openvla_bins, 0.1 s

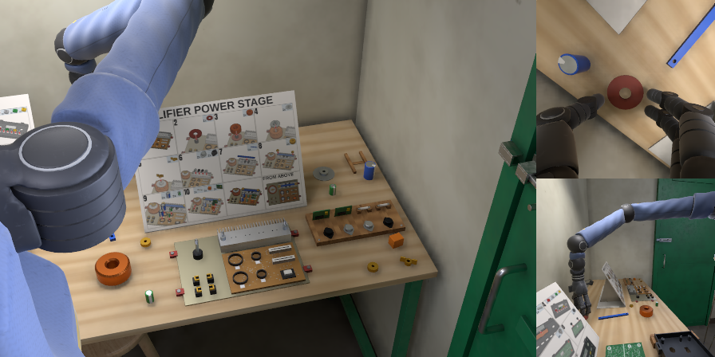R -448 -53 1800, 1 75 66, -60 53 -60, 68, tips 0 -46 177, 15 44 178, -15 44 178. Base. Camera 1180, -1 -76 -65

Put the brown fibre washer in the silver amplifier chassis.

128 130 130 128 128 127 113 128 128 128 128 128 128 128 128 128 128 128 128
